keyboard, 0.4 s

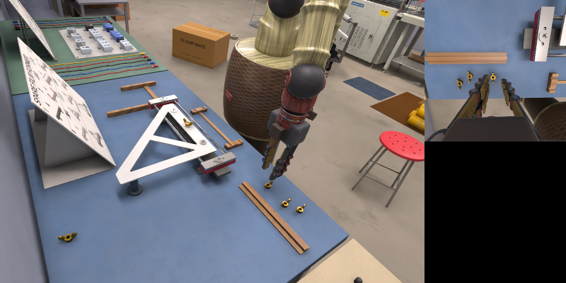R 231 524 555, -2 100 2, -58 -2 81, 31. Base. Camera 605, 7 63 78, 99 -11 0

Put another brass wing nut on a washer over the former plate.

> d3 f21 s1 q2
